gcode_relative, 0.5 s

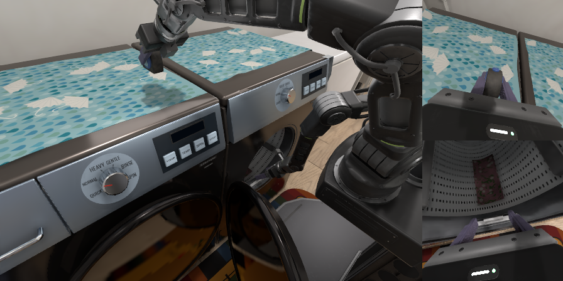R 437 -13 398, 57 0 -82, 0 -100 0, 82. L 615 475 1086, 77 1 -64, 1 -100 0, 32. Camera 27 742 1304, 58 -50 -64, -64 -77 3

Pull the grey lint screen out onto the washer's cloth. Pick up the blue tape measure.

T1 G91 G1 X3.4 Y0.0 Z-35.0
T2 G91 G1 X0.0 Y0.0 Z0.0 A0.0 B0.0 C0.0 S21.8
